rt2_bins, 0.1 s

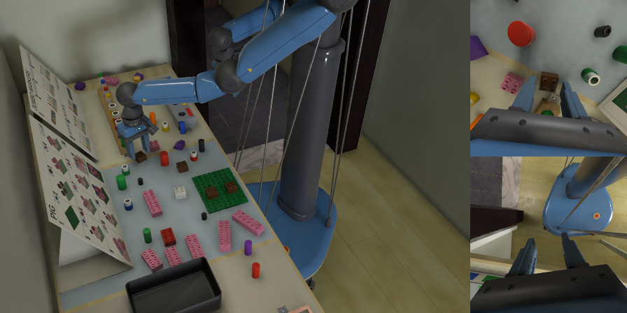R 75 -216 88, -19 -1 -98, -9 100 0, 46. L 485 -174 36, 0 1 -100, 100 7 0, 45. Base. Camera 958 942 1056, -46 -59 -67, -79 61 0

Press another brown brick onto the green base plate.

0 128 128 128 128 128 128 130 128 128 125 128 127 128 241 128 128 128
